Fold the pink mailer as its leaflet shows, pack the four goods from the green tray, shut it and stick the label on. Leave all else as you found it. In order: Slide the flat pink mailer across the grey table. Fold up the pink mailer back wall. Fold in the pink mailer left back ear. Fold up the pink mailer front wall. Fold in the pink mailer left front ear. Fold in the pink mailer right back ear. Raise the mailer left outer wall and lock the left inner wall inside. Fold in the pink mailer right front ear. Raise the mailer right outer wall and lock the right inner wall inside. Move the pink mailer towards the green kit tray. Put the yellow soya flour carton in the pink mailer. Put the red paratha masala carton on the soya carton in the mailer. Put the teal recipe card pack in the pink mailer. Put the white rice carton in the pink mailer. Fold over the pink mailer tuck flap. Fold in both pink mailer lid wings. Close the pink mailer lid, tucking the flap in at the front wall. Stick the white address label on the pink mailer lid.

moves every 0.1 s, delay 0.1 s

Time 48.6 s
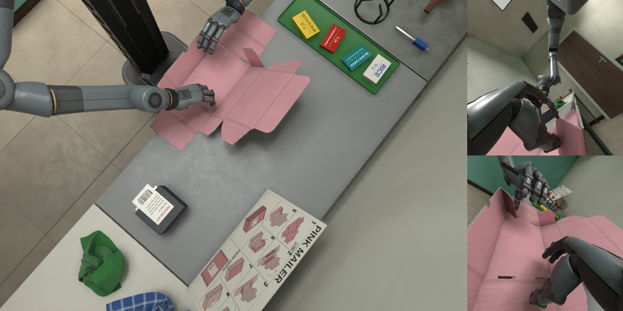C582 R466738325512599502593488534070t517505624i528590625m506592625r483592621e372640300 L478728372459563433533578553067t517495623i527411625m506410625r484410621e483685491

R490495479509516496500t500499500i500499500 L515508478507491497500
R493495480508516495500i500499500m500500499 L513509480509494495500t500501500
R494496480508517496500i500498500m500499500 L509509482512498494500
R494495481508517496500m500499500r500499500 L506509484514501493500t499500500
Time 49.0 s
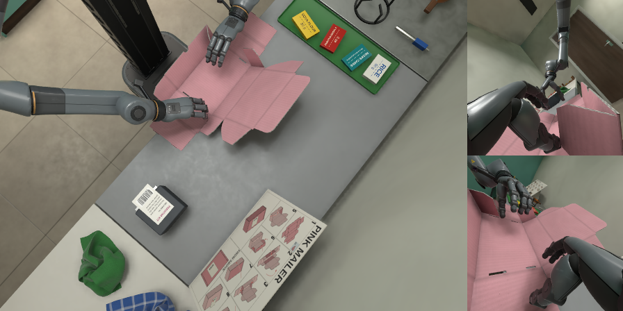C582 R462736317519598509597480513070t517504624i528590625m506591624r484590621e357645305 L484732364469570436531571563069t518496624i527411625m506410625r484410621e486686487

R494495481508516495500t500503500i500498500 L505508485515502492500
R495496480508516495500t500501500m500498500r500498500 L504508486515502492500
R497496479509515495500t500503500i500498500r500499500 L503508487515501493500
R500496478510514494500t500501500m500498500r500498500 L502509489515501493500
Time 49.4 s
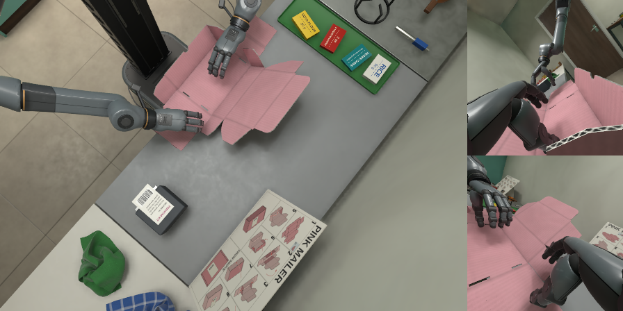C582 R460734309528595516595474486067t517505624i527588625m506590624r484589621e347653312 L486736358476585454540552576069t517497623i527411625m506410625r484410621e499679478

R505497477511512493500t500503500i500498500m500499500 L501508493516501492500
R509499476512510492500t500501500m500498500r500498500 L500507496516500492500e530467470
R513499475513508491500t500502500i500498500m500499500 L500507497515500492500e526465467
R515499475514507491500t500507500i500496500m500497500r500498500 L499508497515500492500
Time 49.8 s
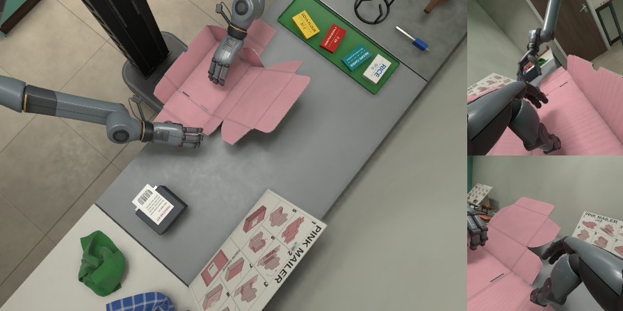C582 R462732298543586526587468462063t517507624i527586625m506588624r484587621e345659315 L487741356489597478545525586069t517497623i527411625m506410625r484410621e513666466

R517500476515507492500t500501500i500499500m500499500 L499508496516500493500
R519502477515507494500t500505500i500497500m500498500r500498500 L499508497515500493500
R522504480515506497500t500499500i500499500m500498500r500498500 L501509499509500495500
R524506484516505500500t499500500m500497500r500497500 L501510500
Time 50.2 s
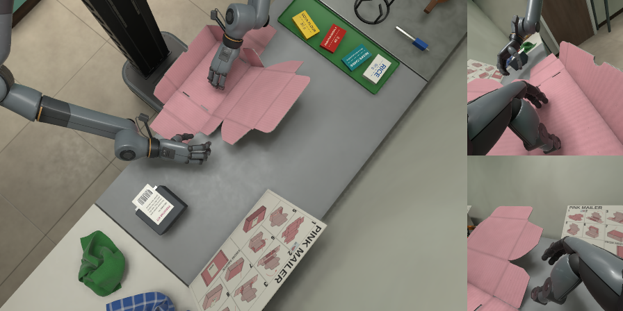C582 R469732289555575537579468448058t517510624i527584625m506586624r484586621e353662313 L487745355499600497547503588069t517496623i527411625m506410625r484410621e521650447

R528507490516504504500t500502500i500498500m500499500 L500511502
R531509494515503507500t500507500i500496500m500499500r500498500 L500511502
R533511498513502508500t500501500i500499500 L500512502i500499500m500499500
R535513503510501508500t500501500i500499500m500498500
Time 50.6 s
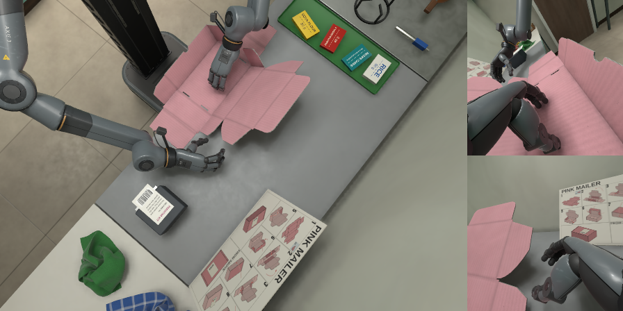C582 R482735284555565553576488436051t517514624i527581625m506584624r484583621e371660307 L487747355500600499547501588069t517497623i527412625m506411624r484410621e520651445

R539511510506500507500t500498500i500501500m500499500 Lt500499500
R539508515503500505500t500497500i500502500r500501500 Li500498499
R525505511t500496500m500501500 Li500497500
R509503503i500502500 Lm500498501
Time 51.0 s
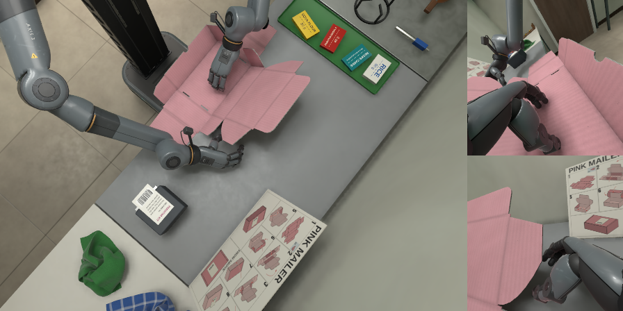C582 R498739289549564559577500436053t517512624i527582625m506583625r484583621e389660307 L487747355500600499547501588069t517497623i527412624m506411624r484410621e520651445

Rr500501500 Lt500498501
R500501499501500500500
R501501499
L500512502501500500500i500497500m500498501
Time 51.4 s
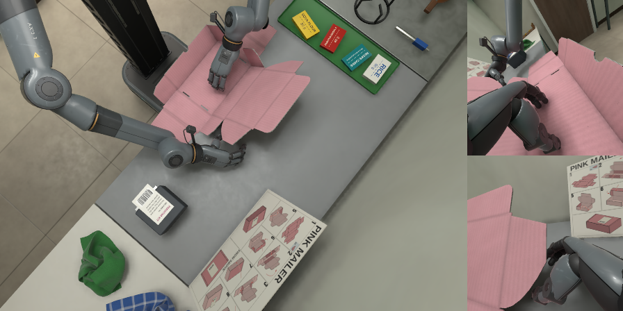C582 R498739290549564559576500436057t517510624i527583625m506583625r484584621e390661307 L487747355500600499547501588069t517497624i527412625m506411624r484410621e520651445

hold
Lt501498500
Li500496500
Lm500497501
R502502498
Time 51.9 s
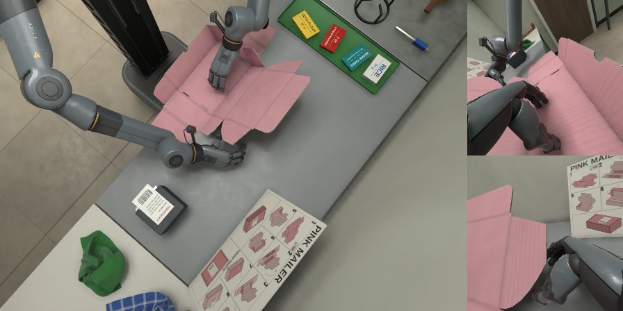C582 R498739290549564559576500436057t517510624i527583625m506583625r484584621e390660307 L487747355500600499547501588069t517497624i527412625m506411624r484410621e520651445

R502503497
Lt501498500i500496499
hold
hold
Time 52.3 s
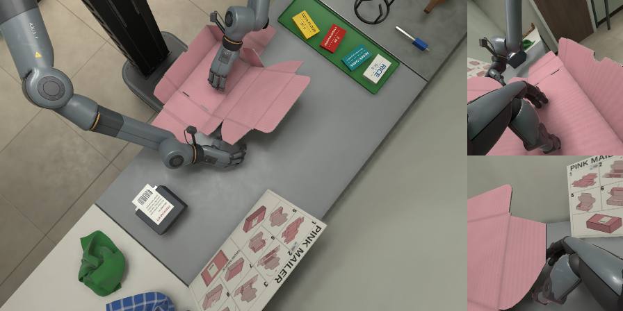C582 R499740289549564559577500436057t517510624i527583625m506583625r484584621e391661307 L487747355500600499547501588069t517496623i527411625m506411624r484410621e520651445

L501510502t501497501i500501500
R499502499 L501509502t501496501i500502501m500496502
R486502502500498500500 Li500503501
R471502507500496500500
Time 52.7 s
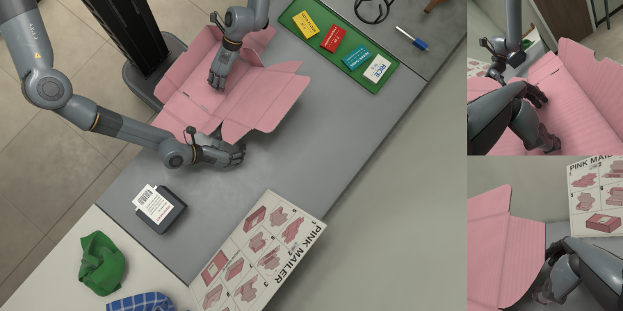C582 R497740289549564559577500436057t517510624i527583625m506584624r484584621e391661307 L487747355501600499547501588070t517497624i528409625m506411624r484410621e520651445

R464501512 Li500502500
R465501516502501499500t500499500i500501500m500501500r500501500 Lm500496501
R470502518503503498500 Lt501496500
R477502517503505498500t500496499i500503500m500503500r500503500 Lm500495501
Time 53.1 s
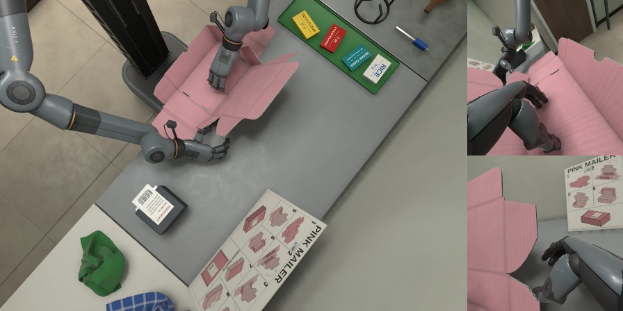C582 R482740296549563560577500437057t517510624i527584625m506584624r484584621e376659306 L487747355501600499547501588069t517497624i527410625m506411624r484410621e520651445

R487501512502504498500t500495499i500503500m500503500 Li500501500
R495501506502502498500t500495499
R500502503502501498500t500492500i500504500m500504500r500504500
R501502503503502499500t500495500i500502500m500502500r500502500
